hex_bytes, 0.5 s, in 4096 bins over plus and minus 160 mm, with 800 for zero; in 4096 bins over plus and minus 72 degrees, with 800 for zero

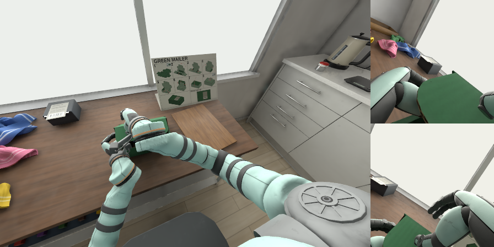R -193 357 294, -47 85 25, -34 -43 83, 42, tips 13 12 104, 18 67 106, 4 67 105. L -255 442 309, 1 24 97, 100 0 -1, 0, tips 13 -32 104, 17 -44 104, 4 -43 104. Base. Head -22 39. Camera 1314, 5 75 66, 100 -7 0

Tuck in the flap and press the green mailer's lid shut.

7A17AA8347E77DB8497998008008008008008008008008007FD7FF7EE800800800FFF80788D82A7FA7CF8238007C1827800800800800800
